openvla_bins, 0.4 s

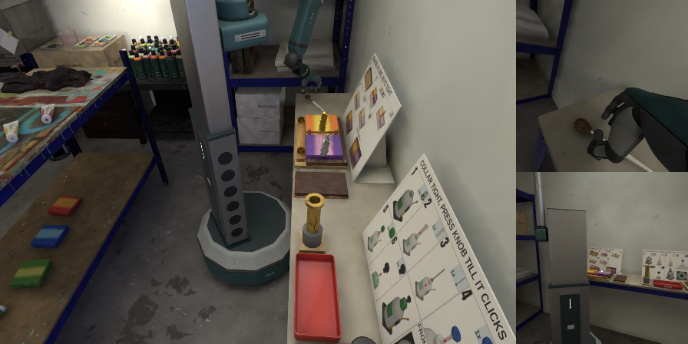R 253 -379 1530, 0 65 76, 94 -26 22, 13, tips 17 27 106, 18 66 107, 6 44 75. Base. Camera 735, -6 -77 -64

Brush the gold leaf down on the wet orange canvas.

129 139 135 124 125 124 35 128 128 128 128 128 128 128 128 128 128 128 128
